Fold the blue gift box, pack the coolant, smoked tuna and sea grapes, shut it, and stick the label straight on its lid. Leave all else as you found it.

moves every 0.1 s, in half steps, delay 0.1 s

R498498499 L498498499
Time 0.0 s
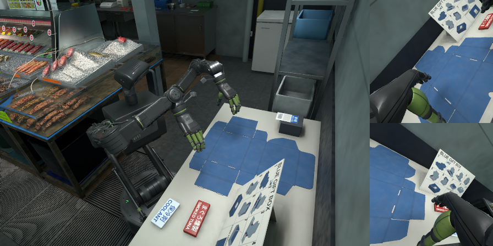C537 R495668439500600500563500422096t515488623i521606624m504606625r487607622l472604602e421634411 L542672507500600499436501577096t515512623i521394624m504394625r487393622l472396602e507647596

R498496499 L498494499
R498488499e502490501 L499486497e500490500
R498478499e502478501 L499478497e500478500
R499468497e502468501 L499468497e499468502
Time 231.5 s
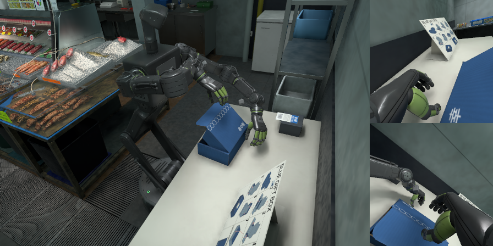C537 R528652493518598488582478447055t515512625i521581625m504582625r487582622l472584609e480595439 L567700469463589474473516595045t515483624i521423625m504423626r487422622l472421609e553653575

R488568511494496492500 L491498507
R494556506494498492500 L492498506
R497546501495500490500
R502544494490500486500
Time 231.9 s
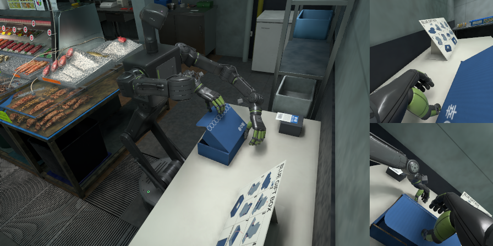C537 R527666495524596484582472450055t514512625i521581625m504582625r487582622l472584609e485602443 L566700471463589474473516595045t515483624i521423625m504423626r487422622l472421609e553653577

R507544492486500480500
R512538491486500478500
R512536489488498479500e517524525
R512536489490498486500t501503500
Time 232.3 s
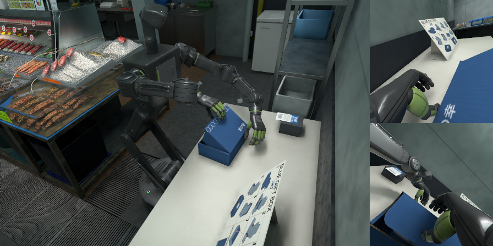C537 R529675493537590476577456453057t514509625i521581625m504582625r487582622l472584609e489609448 L566700471463589474473516595045t515483624i521423625m504423626r487422622l472421609e553653577

R509534493494498492500
R503534497497500497500t501505500
R498534499e501546498 Le501498498
R492532504499500497500t501506500e499548497
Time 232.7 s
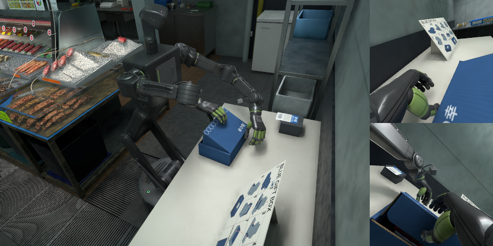C537 R531683492541587473575451456057t514509624i521581625m504582625r487582622l472584609e492614451 L566700471462589474473516595044t514482624i521423625m504423626r487422622l472421609e553653577

R485530505e497550501 Lt502502501
R485520505e497538501
Rt501505500
Rt501504500i500499500m500499500r500496500l500495500 Lt502502500
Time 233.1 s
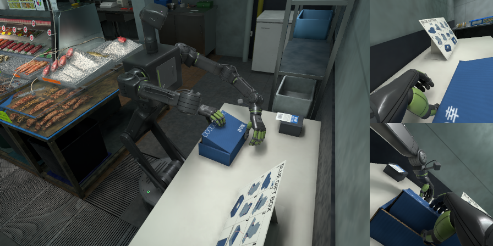C537 R529688494542586472575450457059t515510624i521584625m504584625r487582622l472584609e491624451 L566700471462589475473516595045t514483625i521423625m504423626r487422622l472421609e553653577

Rt500507500i500496500m500497500
Rt500508500i500495500 Lt503502500
R496500501505500510500r500499500l500499500 Lt503502500
R490498503514500522500
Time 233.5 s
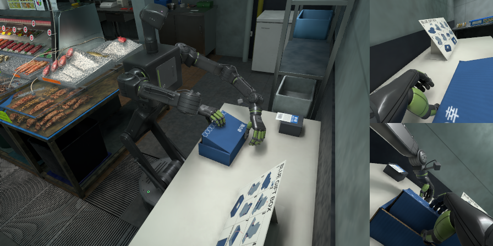C537 R529688494541587473575450457058t515511625i521584625m504584626r487580622l473580609e491624451 L566700471462589474473516595045t515483625i521423625m504423626r487422622l472421609e553653577

R488498504521500531500
R489502502522500533500e476484460
R491506501520500533500t500505499i500494500m500493499r500499500l500499500e479486469 Lt500500499
R495510502520500533500t500504499m500494499l500498500e478492467 Lt499500500
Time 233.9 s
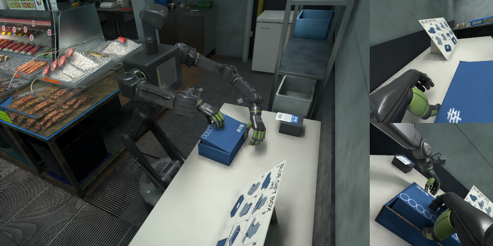C537 R526689495521597486583474451051t515517625i521582626m504584626r487579622l473580609e487622444 L566700471462589474473516595046t517484625i521423625m504423626r487422622l472421609e553653577

R497516501522500533500t500494500i500501500m500498500r500503500l500504500e477498469 Lt498499500
R498520499522500533500l500505500
R498514499515500522500l500505500
R498504499i500501500m501501500
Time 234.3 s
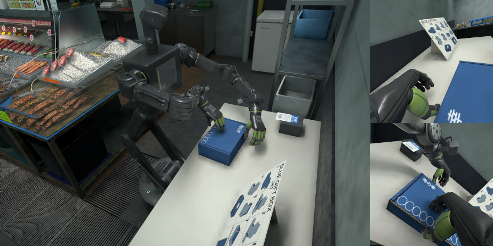C537 R525692496498600501586503449053t515513624i521582626m504581625r487581622l473583609e483621438 L566700471462589474473516595046t515484625i521423625m504423626r487422622l472421609e553653577

hold
R497498501
hold
hold
Ri500499500m499500500
R498498499
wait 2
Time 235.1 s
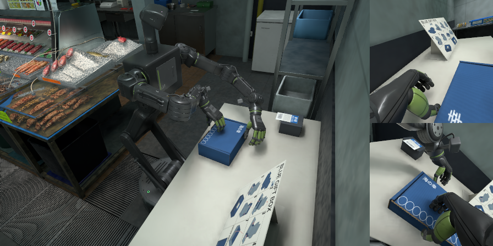C537 R525692496496600503586504449055t515512624i521582626m504582625r487582622l472584609e482621438 L566700471463589474473516595045t515483625i521423625m504423626r487422622l472421609e553653577

R496500499
R496500499501500503500 L497496501
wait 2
Ri500498500 L498498499
Rt500496500i499502500m501503500r500504500l500504500 L498496499t500503500i500497500m500497500r500497500l500497500
R496494499m501504500 L505484498
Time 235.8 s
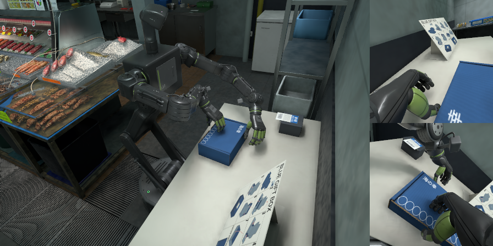C537 R525692496496600503586505449055t515512624i521583625m504582625r487582622l472584609e482621437 L566700471463589474473516595045t515483625i521423625m504423626r487422622l472421609e553653577

R496486499t500497500i499503500m501505500 L516468497t500503500i500497500l500497500
R498474499i500502500m500502500 L520450505
R498466499 L516440516
R497458501m499499500 L513432524
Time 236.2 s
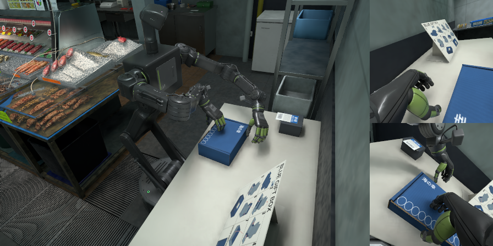C537 R525690496495600503586506449062t515509624i520585625m505586625r487586622l472588609e482620437 L569694471463589474473516595051t515486625i521420625m504420626r487420622l472417610e555650577

R497454501 L510432525
R498466499 L509452518
L502482507
hold
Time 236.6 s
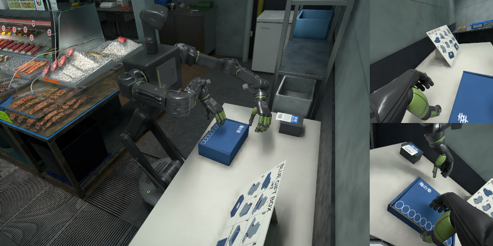C537 R525682496495600503586506449062t515508624i521585625m504586625r487586622l472588609e481616436 L572681476463589474473516595051t515486625i521420625m504420626r487420622l472417610e557645581

hold
hold
hold
R496498501
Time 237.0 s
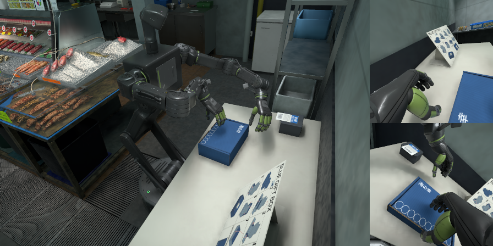C537 R525682495495600503586506449062t515508624i521585625m504586625r487586622l472588609e481615436 L572681476463589474473516595051t515486625i521420625m504420626r487420622l472417610e557645581

L494498498
hold
hold
hold
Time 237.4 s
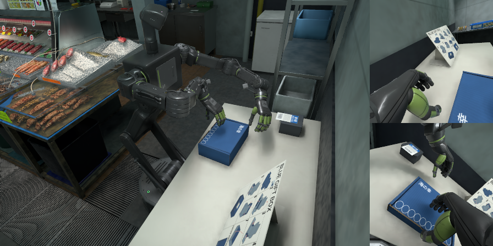C537 R525682496495600503586506449062t515508624i521585625m504586625r487586622l472588609e481616436 L572681475463589474473516595051t515486625i521420625m504420626r487420622l472417610e557645581

B499502498
B497510489
R497496501 B494523475
R498496506498500499500 B492536461
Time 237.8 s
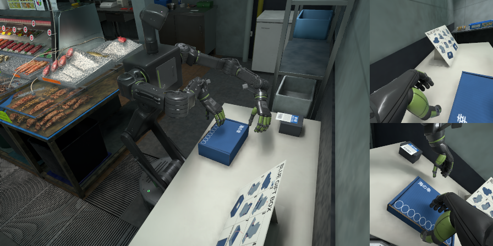C537 R524682496495600504585506447062t515508624i521585625m504586625r487586622l472588609e480616437 L571681474462589476475515596051t515486625i521420625m504420626r487420622l472417610e558645581

B490546451
B488551445
B488553442
B489551444
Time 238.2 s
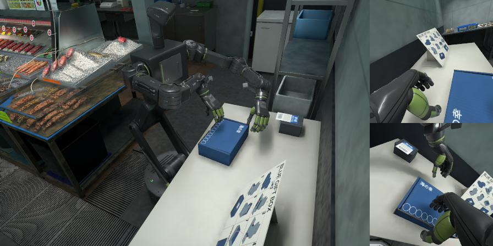C537 R525681504496600503576505435062t515508624i521585625m504586625r487586622l472588609e473615451 L568681476459589481490516598051t515486625i521420625m504420626r487420622l472417610e569645583

R498500495 B490545451
B492535462
B494523474
B497510488
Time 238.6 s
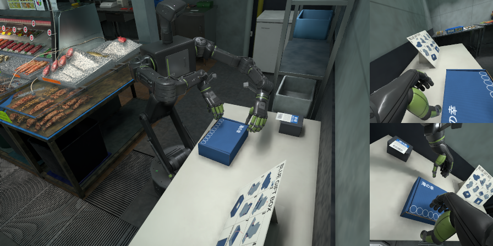C537 R526681511496600504566505425062t515508624i521585625m504586625r487586622l472588609e466615466 L565681477456589487503516599051t515486625i521420625m504420626r487420622l472417610e582645582

hold
hold
hold
hold
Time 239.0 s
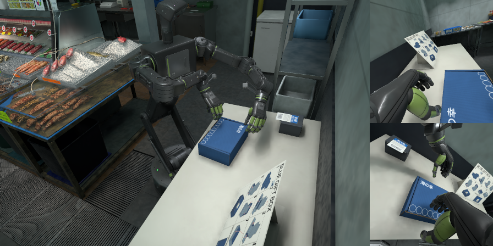C537 R525682510497600504565505425062t515508624i521585625m504586625r487586622l472588609e465615468 L563681476457589488505516599051t515486625i521420625m504420626r487420622l472417610e583645581

hold
hold
hold
hold
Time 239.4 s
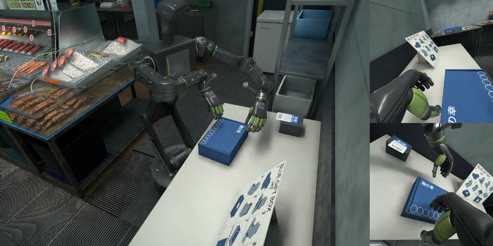C537 R526681511496600504566505425062t515508624i521585625m504586625r487586622l472588609e466615469 L564681477456589487504516599051t515486625i521420625m504420626r487420622l472417610e583645582

hold
Lt500503500i500497501m500499500
Lt500510501i501488501m500493500r501512496l501506500
Lt500519500i502484501m501484501r502531481l504527493
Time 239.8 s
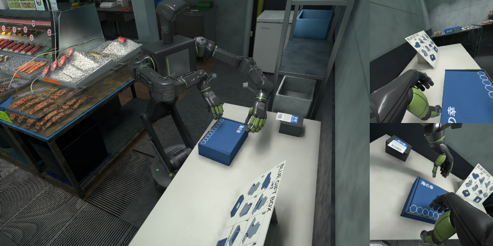C537 R526682511497600504565505425062t515508624i521585625m504586625r487586622l472588609e466615469 L564681477456589488504516599054t515488625i521418626m504419626r487420622l472417610e583645582

Lt500522499i502479498m502478500r503539456l507543473
Lt500517497m502481499r502527452l505536456
Lt500509498i501491498r501510466l503518461
Lr501500485l500502476
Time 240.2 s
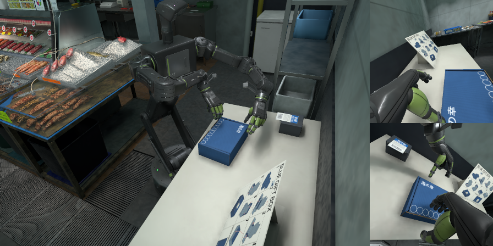C537 R526681511497600504566505425062t515508624i521585625m504586625r487586622l472588609e466615469 L564681477456589488504516599096t515511623i523396625m506397626r490460575l479462576e583645582

Lr500500495l500499491
R494498498500498500500t500505500i500496500m500495500r500495500l500495500 L501498504500498500500t500495501i500504501m500505500l500499496
R474494478500486500500t500512500i500488500m500488500r500488500l500488500 L517500529496488492500t500488501i500513501m500512500
R448488454499472497500t500512500m500488500r500488500l500488500 L535502557493476485500t500488501m500512500
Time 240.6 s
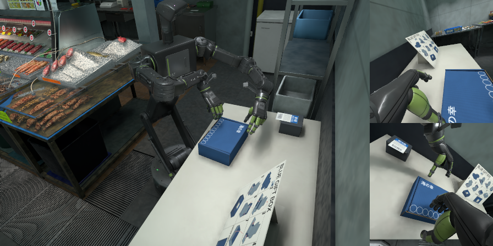C537 R525681510496600504567505426058t515510624i521584626m504583625r487583622l473585609e465615468 L565681478457589487503516599096t515510624i523398626m506397625r490460567l479461560e584645582

R433486444499464497500t500511500i500488500m500488500r500488500l500489500 L543500570491470482500t500487500m500512500
R431486444501462498500t500510500i500488500m500489500r500489500l500489500e365480463 L542502572491468482500t500488500i500507499m500512500
R434488441501462498500t500509500i500494500m500495500r500494500l500495500e358480476 L542502572491468482500t500487500i500510500m500512500
R435488439501462498500t500503500i500494500m500495500r500495500l500495500e357484492 L545504571491470484500t500486500i500511500m500512500
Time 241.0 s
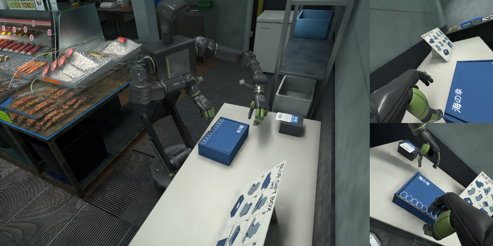C537 R512679498497600503584504446028t515524625i521568626m504568625r487568622l473570609e441612460 L576682492474593472483524596067t515494624i523411626m506413625r490460566l479461560e588643602

R434488441499462497500t500504500e356490505 L544504568491470484500t500488500i500511500m500512500
R435486443499462497500t500504499i500495499m500497499e361492517 L543502566491470482500t500490500i500511500m500510500
R435486443501464498500t500502500i500499500m500499500e374494528 L540500561490470481500t501498500i500502500m500502500r500500499l500500499
R434488441500464500500e384498534 L538504554491468482500i500503500m500503500
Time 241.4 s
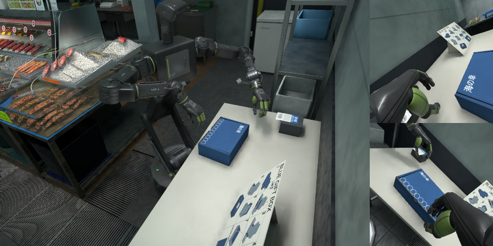C537 R497677486498600501596502472019t515530624i521563625m504564625r487565622l473567609e410609461 L586683506493592462466534588039t515480624i523425626m506427625r490460566l479461560e587641621

R436488441498462499500e400502537 L535502544491468482500t500499500i500503500
R436490441499462497500e414508540 L531504538491470482500t501489498i500508498m500507498r500499498l501499498
R436488441499460497500 L527506533490470480500t500498500i500502500m500501500r500500501l501500500
R438486446499462497500 L524502528490468480500t500491498i500505499m500505499r500500499l501500499
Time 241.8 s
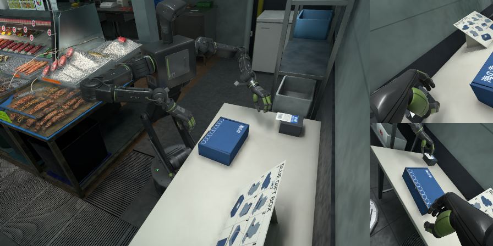C537 R483674473500600501600500499020t515529625i521564626m504565625r487565622l473567609e387610469 L595684515515589456452545575030t516475624i523430625m506430624r490460565l479461559e583644631

R461490467498474499500 L522502522490468481500t499504501i500499501m500498501r500500501l500500501
R485496488 L521504518490470481500r500500501l500500501
L519506513491470482500
L518504510491468482500
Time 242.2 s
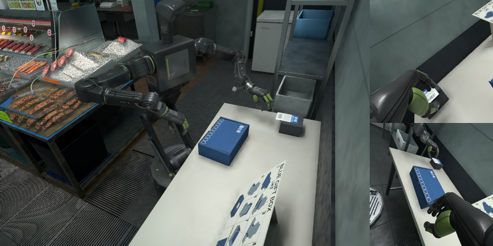C537 R476673466500600500599500514020t515529625i521564626m504565625r487565622l473567609e380613474 L600685520537582455444558559032t515477624i523430625m506429625r490460566l479461559e579652633

R499498504500500500500 L516504510491468482500
L514504509491470482500
L514504509490470481500
L516504508491470482500
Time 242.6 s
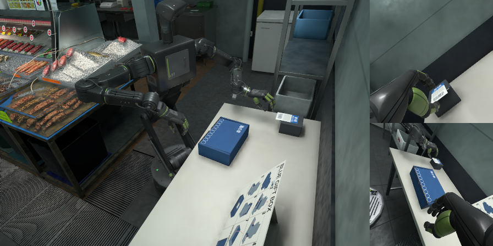C537 R476673467500600500599500514020t515529625i521564626m504565625r487565622l473567609e380613474 L605685522556573461440569541034t515478624i523429626m506429625r490460566l479461560e574662628

L509502505496480488500
hold
L499498502
hold
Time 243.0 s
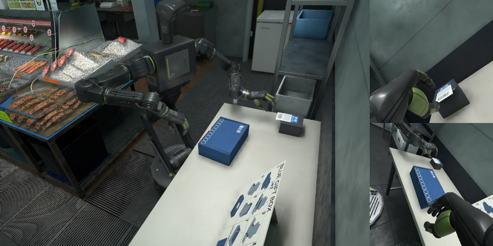C537 R476673467500600500599500514020t515529625i521564626m504565625r487565622l473567609e380613474 L607686523566567466441574531034t515478624i523429626m506429625r490460566l479461560e571669624

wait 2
L502498501
R502498501
L501498503
hold
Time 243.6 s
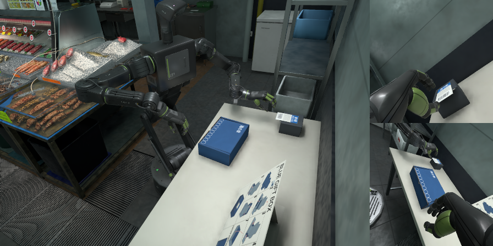C537 R477673466500600500599500514020t515529625i521564626m504565625r487565622l473567609e380612474 L607686522566567466441574531034t515478624i523429626m506429625r490460566l479461560e571669624

hold
hold
L510518497491500488500t501497500i500502500m500501500
L518540491487500476500t501491498i500505499m500504499r500499498l500500498
L521550488487500472500t500495500i500506500m500505500r500499500l500500499
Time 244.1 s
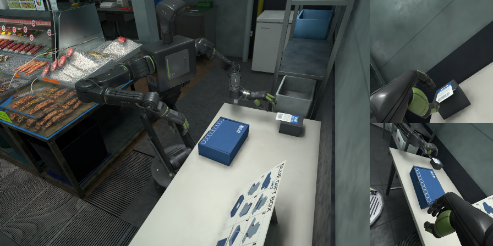C537 R476673466500600500599500514020t515529625i521564626m504565625r487565622l473567609e380612474 L608687522568564464443577529033t515478624i523429626m506429625r490460566l479461560e570670624

L524544487488500474500t500496500i500505500l501500500
L526530486491502482500i500503500m500504501r500500501l500500501
L526512486494502492500t500501500i500501500m500501500
L525502490t500492498i500505499m500504499r500500499l500500499
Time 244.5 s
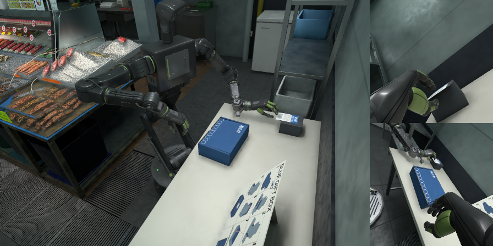C537 R477673466500600500599500514020t515529625i521564626m504565625r487565622l473567609e380612474 L614696519578548459458588523022t515472624i523436625m506434625r490459566l479461559e566675619

L520500492t500498500i500501500m500502500r500501500l501500500
L512498496t500494499i500503499m500504499r500500499l500500499
L504498499t500502501i500498500m500500501r500500501l500500501
hold
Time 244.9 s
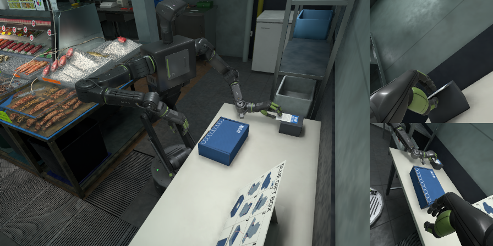C537 R477673466500600500599500514020t515529625i521564626m504565625r487565622l473567609e380612474 L618697516578547458458588522015t515468624i523438625m506437625r490460566l479461559e566676616

Lt500499501i500502501m500504501
Lt500497501m500505500
Lt500496500m500506499
Lt500495500i500506500m500506500
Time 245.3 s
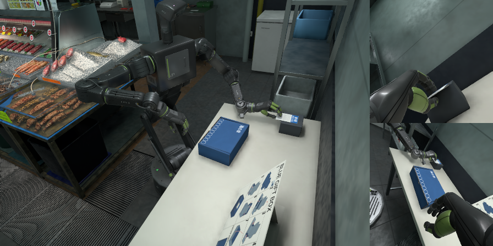C537 R477673466500600500599500514020t515529625i521564626m504565625r487565622l473567609e380612474 L618697516578547459458588522011t515467625i523440626m506441626r490459566l479461560e566676616

Lt500495500m500505500
Li500506500m500505500
Lt500495500i500506500m500500499
Lt500494499i500504499
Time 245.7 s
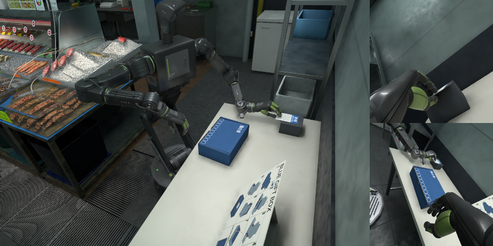C537 R476673466500600500599500514020t515529625i521564626m504565625r487565622l473567609e380612474 L618697516578547459458588522003t515463625i524445626m506445626r490459566l479461560e566676616

Lt500491497i499504498m500505498r500500499l500500499
Lt501484494i498508496m499509497r500500497l501500497
Lt502480491i497512495m499513495
Li497512495m499512494r500500497
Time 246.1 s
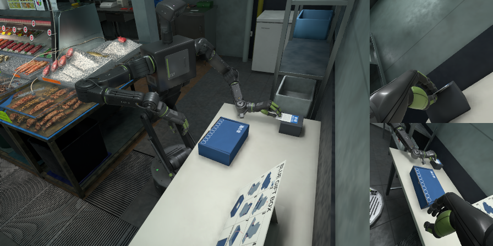C537 R476673466500600500599500514020t515529625i521564626m504565625r487565622l473567609e380612474 L618696516578547458459588522000t515459624i524446626m506446626r490459565l479461558e566676616

Lr500500497l501500497
Lm499512494
Lt502483493r500500497
Lr500500497l500500498
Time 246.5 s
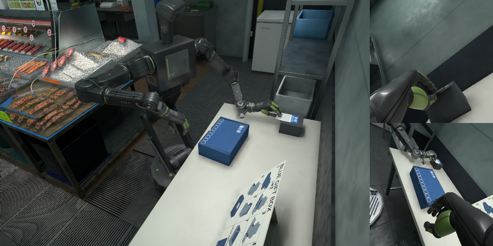C537 R476673466500600500599500514020t515529625i521564626m504565625r487565622l473567609e380612473 L618696516578546458459589522000t515458623i524446625m506446625r490460561l479461555e566675616

L499502502l500500498
L499492502r500499497l500499498
L500478500
L499466502499500497500e513486505
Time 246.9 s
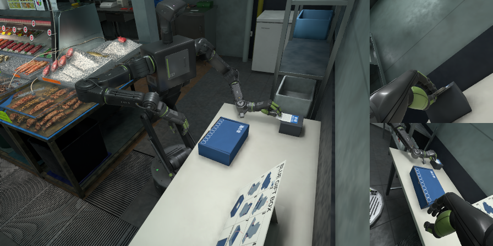C537 R477673466500600500599500514020t515529625i521564626m504565625r487565622l473567609e380612474 L618695516578547459458588522000t515458623i523447625m506447625r491459558l479460553e566675616

L497458503498500495500m499510495r499499498l500499499
L492448506496500492500
L487440508493500489500
L473432516492500487500r500499499l500499499
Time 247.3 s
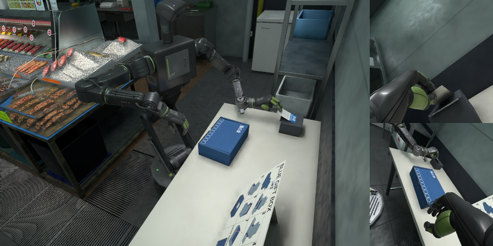C537 R476673466500600500599500514020t515529625i521564626m504565625r487565622l473567609e380612474 L618685517580542458463591520000t515458623i523447625m506448625r490458556l479459552e569673618

L464430519492500487500
L474452514495500490500
hold
L499496502
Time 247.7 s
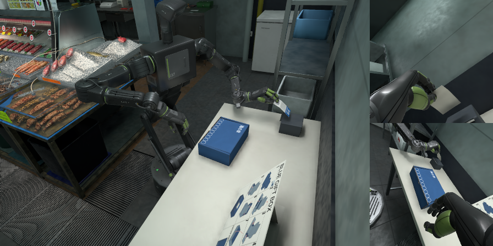C537 R476673466500600500599500514020t515529625i521564626m504565625r487565622l473567609e380612474 L612674520583534456470594516000t515458623i523447625m506448625r490458556l478458551e569671621

hold
L492498499
L459498484
L421496466499502502500e480528466
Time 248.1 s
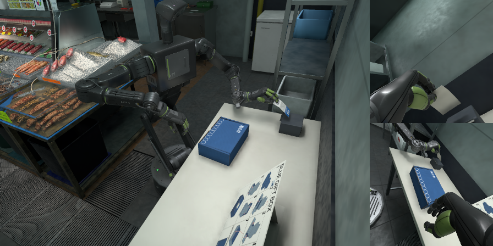C537 R477673466500600500599500514020t515529625i521564626m504565625r487565622l473567609e380612474 L611674519583534456470594516000t515458623i523447625m506448625r490458556l478458551e569671621

L403494457497504501500e474534455
L401494455497504501500e467538450
L403496455e461538448
L403496457497504501500
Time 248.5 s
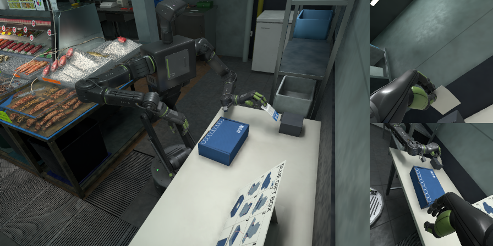C537 R476673466500600500599500514020t515529625i521564626m504565625r487565622l473567609e380612474 L590673509582534454469594515000t515458623i523447625m506448625r490458556l478458551e563679612

L405496458
R503500503 L405498458497504501500
R521500505500494500500 L405496458e451524440
R542502506500486500500 L405496458497504501500
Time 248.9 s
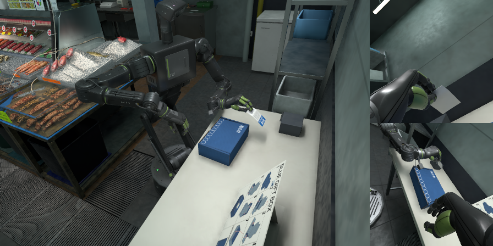C537 R477673466500600500599500515020t515529625i521564626m504565625r487565622l473567609e381612473 L569672500580534451469594515000t515458623i523447625m506448625r490458556l478458551e552686600

R552504508500482500500 L407496457497504501500
R552504508500482500500 L406496459497504501500
R552502508500484500500 L405494458497504501500e438508440
R550502509500484500500 L406496460e440502441
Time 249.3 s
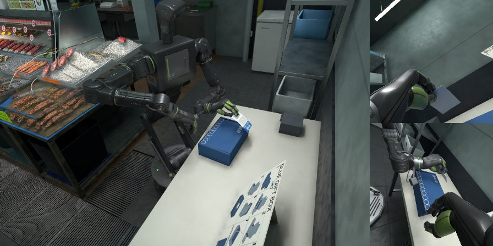C537 R488675467500600500596500527020t515529625i521564626m504565625r487565622l473567609e392610467 L548672490579534449468594514000t515458623i523447625m506448625r490458556l478458551e539690588

R550502509500484500500 L413508463497502501500
R552504510500484500500 L427522468497504501500e456494457
R552502508498484499500 L453536482499504502500e486490468
R552502508498482499500 L482544496502502505500e505490480
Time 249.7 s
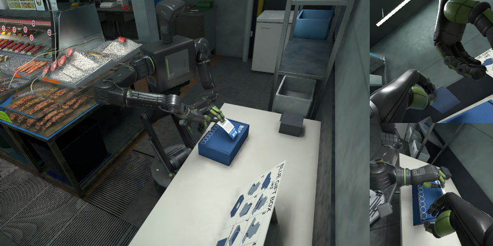C537 R499676468500600500592500539020t515529625i521564626m504565625r487565622l473567609e405609462 L530675482578534447468594513000t515458623i523447625m506448625r490458556l478458551e527690576

R552502508500482500500 L492536506504500506500e507496492
R550504507500484500500e558504491 L490526509506500508500e503498497
R548504508500484500500e557504495 L490520509507502511500t502484493m499510494r500499500e501500498
R550502509499484497500 L490516509507502511500e500498500
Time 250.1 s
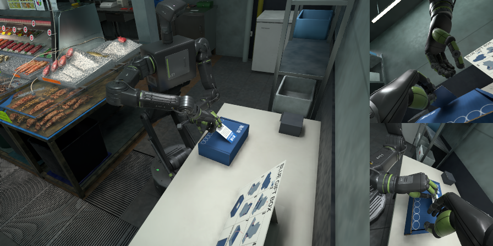C537 R511677469499600500586501551020t515529625i521564626m504565625r487565622l473567609e418610459 L527683483576539448463592516000t515458623i523447625m506448625r490458556l478458551e528689574

R552502508499484497500 L490518509507500511500e501500498
R552502508500484500500 L491518507507500511500e501500498
R550504507500484500500 L496512505504500508500e501500498
R550502507498482499500
